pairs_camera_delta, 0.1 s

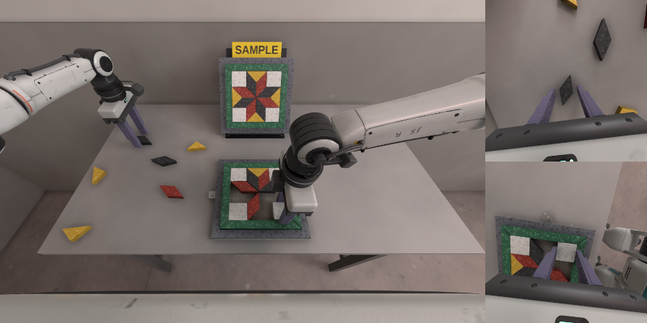R 104 124 479, 0 61 79, 0 79 -61, 46. L -366 -86 659, 0 60 80, 0 80 -60, 55. Base. Head 0 53. Camera 495, 0 -61 -79

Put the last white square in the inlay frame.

R: position x=+0 y=+0 z=+0 rotation rx=+0.0 ry=+0.1 rz=+0.0 grip=+15 | L: position x=+0 y=+0 z=+0 grip=-40 | head pan=-0.1 tilt=-0.1
